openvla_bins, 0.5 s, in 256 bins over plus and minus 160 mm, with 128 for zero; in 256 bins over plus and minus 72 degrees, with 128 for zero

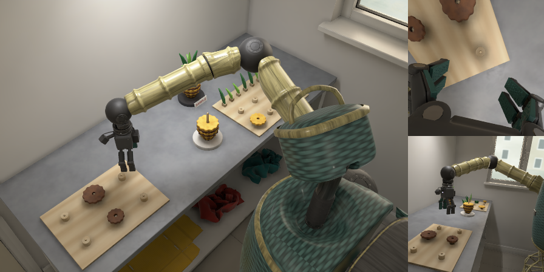R -275 81 1417, 1 70 71, -6 -71 70, 103. Base. Camera 1997, -1 -68 -73

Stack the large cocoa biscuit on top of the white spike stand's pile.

56 173 101 128 128 128 234 128 128 128
